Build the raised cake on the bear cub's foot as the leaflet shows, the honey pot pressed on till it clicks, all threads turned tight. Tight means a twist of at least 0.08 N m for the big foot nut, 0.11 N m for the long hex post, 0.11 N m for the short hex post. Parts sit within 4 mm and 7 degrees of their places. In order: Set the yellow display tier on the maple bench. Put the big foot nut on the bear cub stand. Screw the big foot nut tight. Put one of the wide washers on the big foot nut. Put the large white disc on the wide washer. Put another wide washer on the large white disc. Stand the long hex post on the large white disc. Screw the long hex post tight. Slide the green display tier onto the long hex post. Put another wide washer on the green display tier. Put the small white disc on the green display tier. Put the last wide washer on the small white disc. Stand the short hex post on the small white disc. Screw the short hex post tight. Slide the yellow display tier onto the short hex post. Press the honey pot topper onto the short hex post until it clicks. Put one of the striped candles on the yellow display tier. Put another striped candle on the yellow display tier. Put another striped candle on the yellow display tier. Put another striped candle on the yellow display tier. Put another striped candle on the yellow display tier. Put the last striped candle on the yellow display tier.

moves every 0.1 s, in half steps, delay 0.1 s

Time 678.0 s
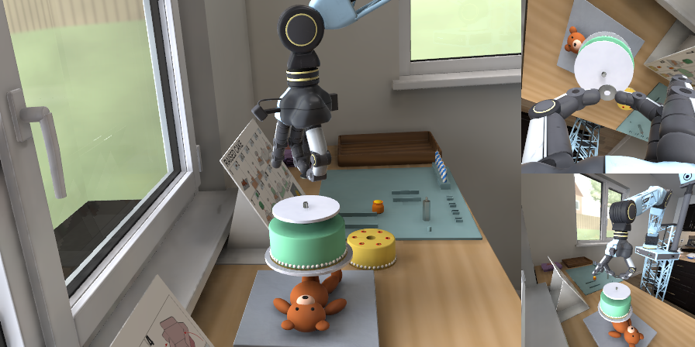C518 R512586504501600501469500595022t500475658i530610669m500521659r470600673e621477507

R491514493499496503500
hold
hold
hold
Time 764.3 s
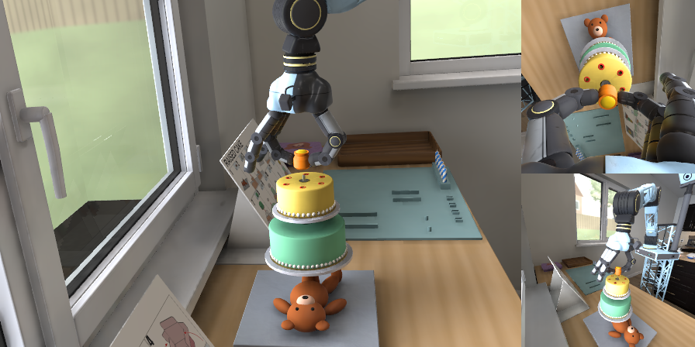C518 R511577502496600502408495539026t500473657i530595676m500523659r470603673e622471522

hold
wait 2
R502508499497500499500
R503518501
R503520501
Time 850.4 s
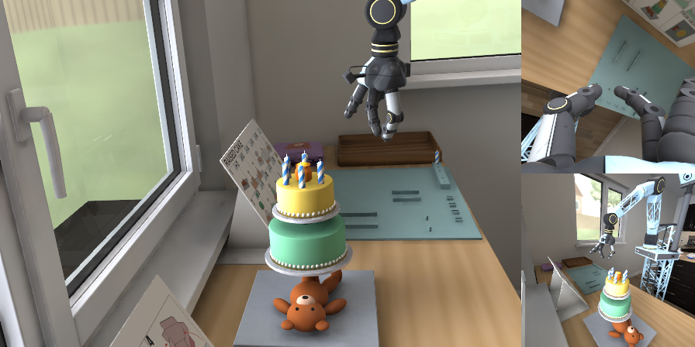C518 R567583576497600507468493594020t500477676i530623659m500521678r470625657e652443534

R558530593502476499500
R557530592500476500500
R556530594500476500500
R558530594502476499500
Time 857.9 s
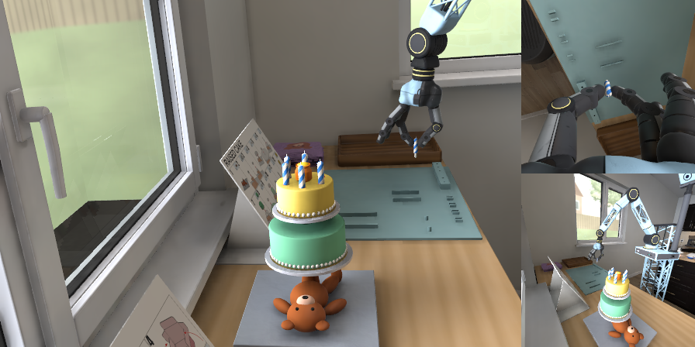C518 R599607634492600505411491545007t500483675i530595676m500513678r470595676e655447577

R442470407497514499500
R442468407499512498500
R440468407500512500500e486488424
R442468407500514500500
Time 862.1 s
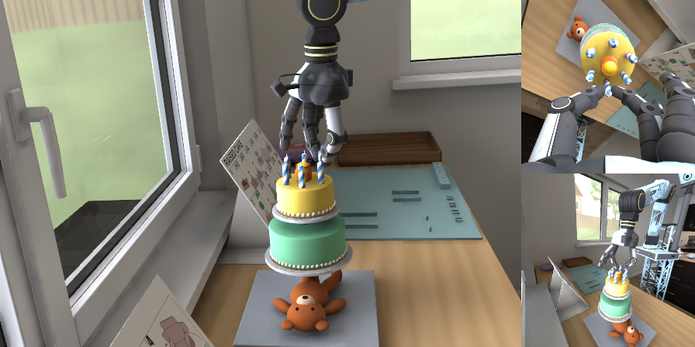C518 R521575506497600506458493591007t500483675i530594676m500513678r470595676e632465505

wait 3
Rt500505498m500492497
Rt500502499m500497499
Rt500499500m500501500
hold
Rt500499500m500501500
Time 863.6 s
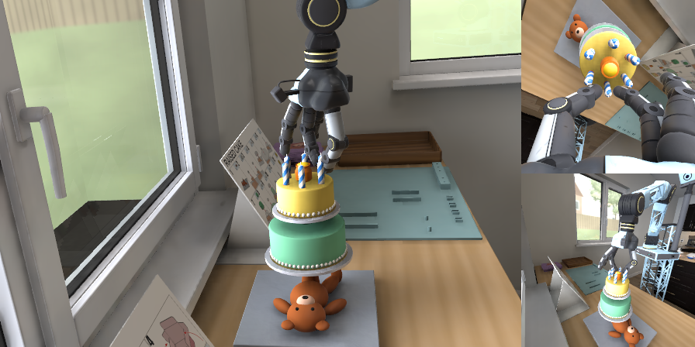C518 R521576506497600506458493591019t500478676i530602673m500520678r470602673e631466504

R501464502i500515490r500516489
R503444501i500513490r500510491
R503432501i500510492r500507494
R500418500i500506495r500505496
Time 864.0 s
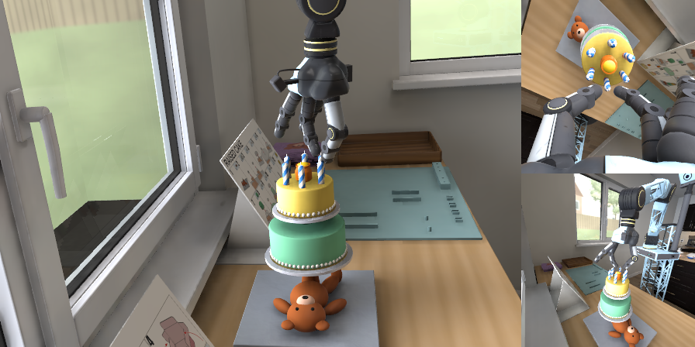C518 R521568506496600506458493591020t500477676i530620661m500520678r470620661e634462506

R500412500
R501422502r500502498
R501440502e509492501
R501468502e503498497
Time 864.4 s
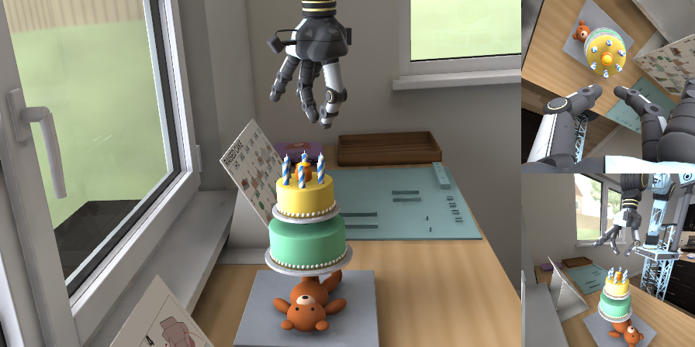C518 R521551506496600506458493591020t500477676i530625657m500520678r470625657e637459507

hold
hold
R500500500
hold
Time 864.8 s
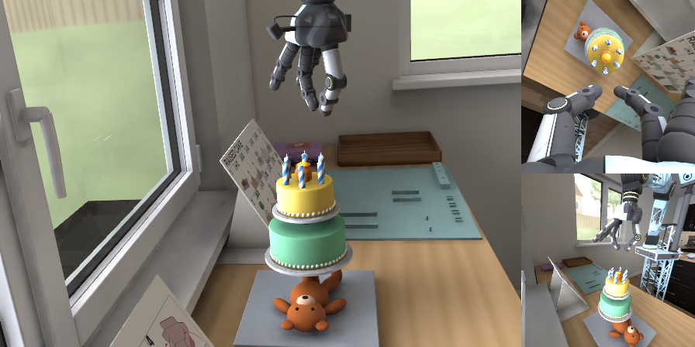C518 R521549506497600506459493591020t500477676i530624657m500520678r470624657e637459507

hold
hold
hold
hold
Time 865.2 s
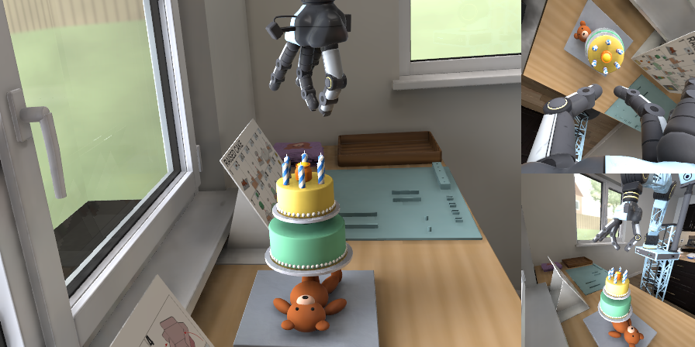C518 R521549506497600506458493591020t500477676i530624657m500520678r470624657e637459507

hold
hold
hold
hold
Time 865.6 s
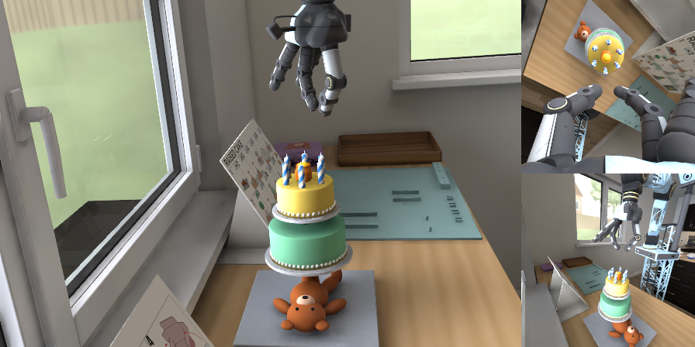C518 R521549506497600506458493591020t500477676i530624657m500520678r470624657e637459507

done
